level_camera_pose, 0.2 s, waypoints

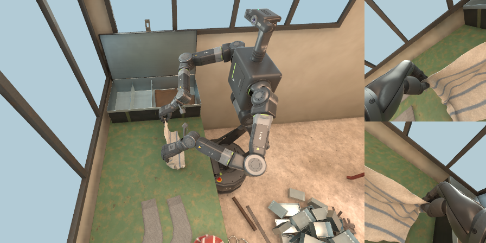R -111 962 797, -11 99 -9, -99 -12 -12, 0, tips 14 44 123, 22 50 126, 4 50 127, -13 47 122, -28 49 109. L -81 965 555, -12 99 7, 99 11 12, 0, tips 13 -44 124, 21 -50 126, 2 -49 125, -13 -47 121, -27 -49 109. Base. Camera 1933, 0 77 64, 100 0 0
R472741449489599491401488488000t500500500i500500500m500500500r500500500l500500500 L480741389488599507599511512000t500500500i500500500m500500500r500500500l500500500 B500500500

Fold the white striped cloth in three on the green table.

R458754448491599492401490488000t507535479i496478488m502485492r500501500 L466755387491599506599508512000t507462478i497524488m503510494
